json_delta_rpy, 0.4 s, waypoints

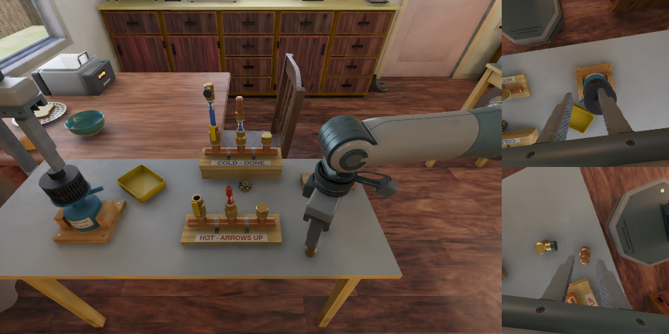R 442 -146 92, 0 0 -100, -86 51 0, 40. L 496 409 259, 0 0 -100, 0 100 0, 45. Base. Head 0 43. Camera 137 0 587, 73 0 -68, 0 -100 0

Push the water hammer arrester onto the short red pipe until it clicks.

{"right": {"position": {"x": 0.2, "y": -2.1, "z": -8.3}, "rotation": {"roll": -0.1, "pitch": 0.0, "yaw": 0.0}}, "left": {"position": {"x": 0.2, "y": 0.3, "z": -0.3}}}
